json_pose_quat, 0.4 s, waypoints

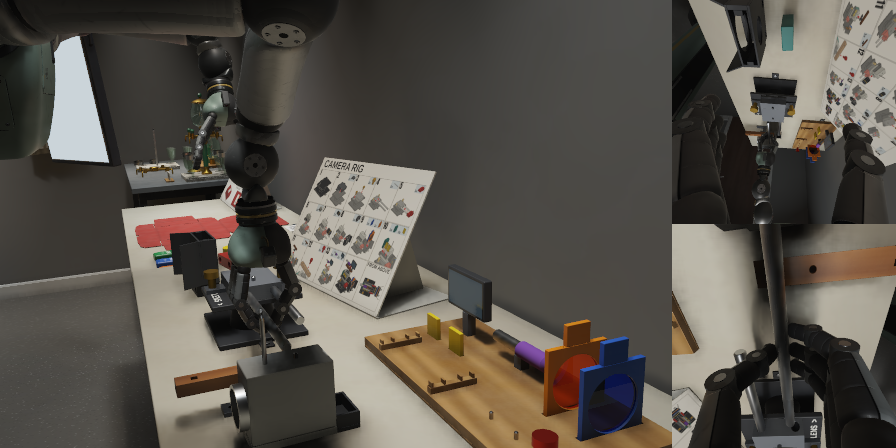R 396 -134 80, 2 0 -100, -100 1 -2, 9, tips 0 -15 144, 23 11 147, 0 12 147, -23 12 147. L 452 354 278, -1 -48 -88, 100 0 -1, 126, tips 0 76 145, 23 -74 147, 0 -74 147, -23 -74 147. Base. Camera 207 -990 406, 33 92 -21, 94 -35 -5
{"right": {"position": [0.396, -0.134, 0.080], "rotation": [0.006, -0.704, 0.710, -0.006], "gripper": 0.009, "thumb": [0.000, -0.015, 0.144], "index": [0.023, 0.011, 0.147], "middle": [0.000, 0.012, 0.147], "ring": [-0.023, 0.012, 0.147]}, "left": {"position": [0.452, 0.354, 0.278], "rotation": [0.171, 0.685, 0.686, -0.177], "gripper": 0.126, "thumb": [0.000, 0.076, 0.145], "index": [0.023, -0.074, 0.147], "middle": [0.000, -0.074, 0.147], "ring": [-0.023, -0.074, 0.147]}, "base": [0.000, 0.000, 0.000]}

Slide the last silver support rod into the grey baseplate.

{"right": {"position": [0.389, -0.124, 0.074], "rotation": [0.005, -0.705, 0.709, -0.005], "gripper": 0.000, "thumb": [0.000, 0.009, 0.132], "index": [0.023, -0.003, 0.141], "middle": [0.000, -0.002, 0.141], "ring": [-0.023, -0.003, 0.141]}, "left": {"position": [0.452, 0.355, 0.278]}}
